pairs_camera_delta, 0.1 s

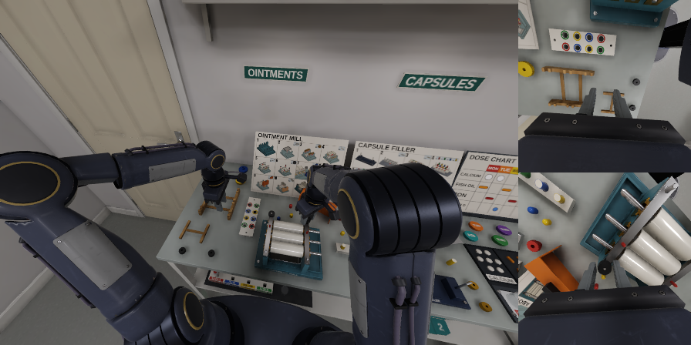R 182 175 671, 0 72 69, -86 36 -37, 31. L -137 114 649, 0 72 69, -18 68 -71, 31. Base. Camera 707, 0 -72 -69

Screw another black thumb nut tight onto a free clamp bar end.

R: position x=+3 y=-12 z=-14 rotation rx=-0.1 ry=-0.7 rz=-0.7 | L: position x=-11 y=+8 z=-1 rotation rx=-0.1 ry=-4.7 rz=-4.5 grip=+3 | base forward=+0 left=+0 turn_left=+0.0
